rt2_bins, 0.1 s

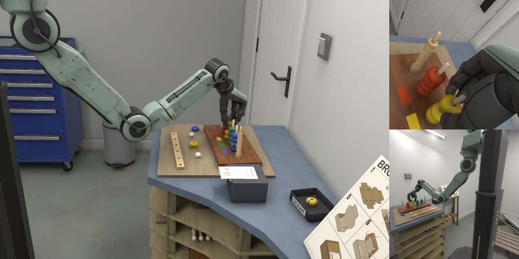R 691 289 933, 0 0 -100, 76 65 0, 25, tips 19 34 148, 30 80 149, 8 78 149, -14 52 67. Base. Camera 391 -1043 1474, 11 91 -39, 99 -10 4

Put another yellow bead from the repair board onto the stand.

0 127 128 123 128 128 128 231 128 128 128 128 128 128 128 128 128 128 128 128 128 128 128
